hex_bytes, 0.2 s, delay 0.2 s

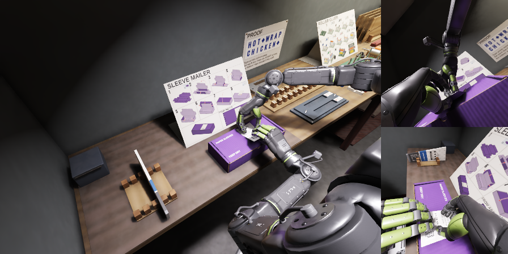R 215 598 601, 11 89 -43, -98 17 10, 30, tips 15 24 125, 21 69 126, 4 69 125, -12 67 121, -27 72 110. L 244 588 559, -47 46 75, 23 89 -40, 25, tips 14 -25 124, 21 -65 126, 4 -65 126, -13 -66 122, -27 -68 109. Base. Camera 1495, -5 69 73, 100 7 0

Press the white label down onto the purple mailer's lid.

7FC803800800800800B0D80080080080080080080080080080080E8018008008007F783A7A6800800800C48800800800800800800800800800800800800800800800800800800
